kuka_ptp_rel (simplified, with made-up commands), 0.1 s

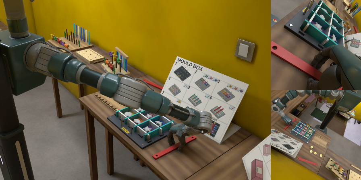R joints 54 79 -91 43 150 -81 -126, 345 -598 15, 1 3 -100, 33 94 3, 33, tips 15 23 124, 23 72 126, 6 71 125, -10 40 66, -21 39 59. Torso joints 705. Base. Camera -521 -986 833, 71 50 -50, 59 -81 2

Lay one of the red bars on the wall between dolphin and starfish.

PTP_REL {A1 -0.06, A2 0.16, A3 0.00, A4 0.41, A5 0.03, A6 0.23, A7 0.08}
GRIP(34.9)
